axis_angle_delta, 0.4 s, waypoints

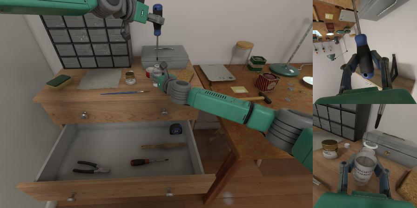R 765 -37 383, 91 37 -16, 38 -93 0, 40. L 755 -40 621, 63 -70 -35, 74 67 1, 33. Base. Camera 130 -5 745, 75 -4 -66, -5 -100 0

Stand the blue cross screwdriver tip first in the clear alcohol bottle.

right position: 0.0 0.0 0.0; rotation: -0.63 -0.73 -0.26 0.2; gripper: 3.4
left position: -0.1 0.0 -5.2; gripper: 2.4
base: 0.0 0.0 0.0
